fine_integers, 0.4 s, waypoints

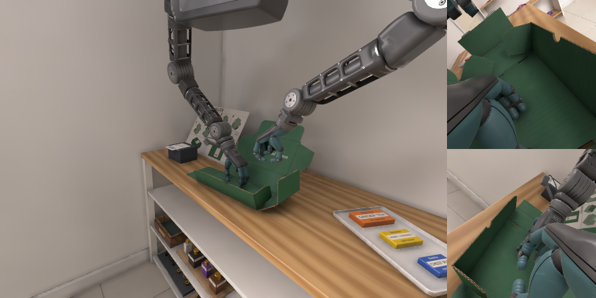R 41 -154 929, -3 -14 -99, 13 98 -14, 8, tips 18 28 107, 23 56 107, 6 46 65, -10 43 56. L 86 5 797, 0 0 -100, 13 99 0, 54, tips 15 -11 124, 24 -82 125, 6 -78 124, -10 -41 61. Base. Camera -619 -440 1185, 78 56 -29, 59 -81 3
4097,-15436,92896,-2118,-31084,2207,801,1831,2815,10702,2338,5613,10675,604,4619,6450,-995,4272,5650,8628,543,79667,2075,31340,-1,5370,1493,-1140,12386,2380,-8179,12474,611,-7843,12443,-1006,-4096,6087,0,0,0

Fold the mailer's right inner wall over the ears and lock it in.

3965,-19548,93759,-2086,-31250,-1050,1846,1731,2315,10701,1822,6978,10749,604,4330,7252,-990,4022,6565,8705,952,78701,2083,31287,71,3827,1485,-1665,12403,2367,-8004,12489,605,-7788,12453,-1008,-4098,6077,-4,9,0
